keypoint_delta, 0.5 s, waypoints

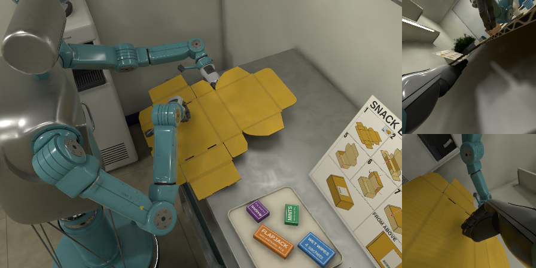R -129 889 906, 31 92 26, -14 -23 96, 0, tips 14 42 123, 22 51 126, 4 51 125. L -18 975 1079, 21 90 -38, -43 44 79, 28, tips 56 -104 74, 26 -141 101, 4 -153 102. Base. Camera 1788, -6 73 68, 100 8 0

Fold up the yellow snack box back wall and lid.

R509543506521491507521490507t501504499i499497498m500500500 L500500500502498497498502504t500500500i501497496m500500500
